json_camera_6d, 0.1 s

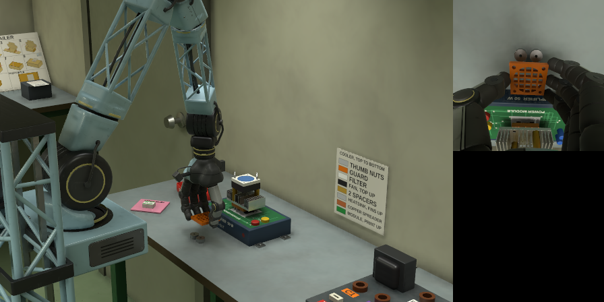R -60 181 2066, 0 95 32, -57 -26 78, 56, tips 0 -41 176, 30 38 178, 0 38 178, -30 38 178. Camera 896, 0 -95 -32
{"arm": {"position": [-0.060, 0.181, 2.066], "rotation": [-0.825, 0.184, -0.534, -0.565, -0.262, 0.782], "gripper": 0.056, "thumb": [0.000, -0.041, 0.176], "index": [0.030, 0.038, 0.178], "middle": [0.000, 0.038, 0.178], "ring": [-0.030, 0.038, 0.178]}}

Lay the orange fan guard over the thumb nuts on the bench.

{"arm": {"position": [-0.060, 0.189, 2.069], "rotation": [-0.825, 0.186, -0.534, -0.566, -0.261, 0.782], "gripper": 0.041, "thumb": [0.000, -0.033, 0.175], "index": [0.030, 0.034, 0.178], "middle": [0.000, 0.034, 0.178], "ring": [-0.030, 0.034, 0.178]}}
